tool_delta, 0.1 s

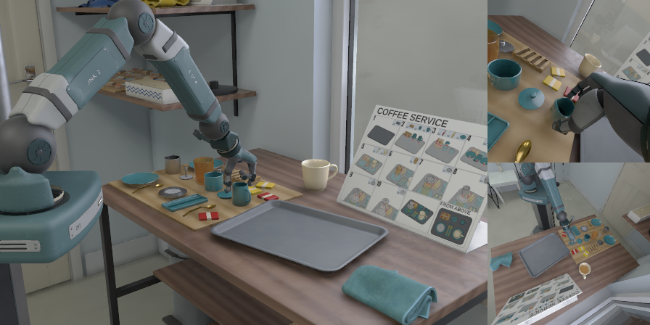R -24 520 1490, -12 98 17, 82 0 58, 37, tips 15 11 124, 15 83 125, 6 44 74. Base. Camera 586, -1 29 96, 100 2 0

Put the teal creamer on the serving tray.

R498500512500500500501t500500500i500500500m500500500 B500500500
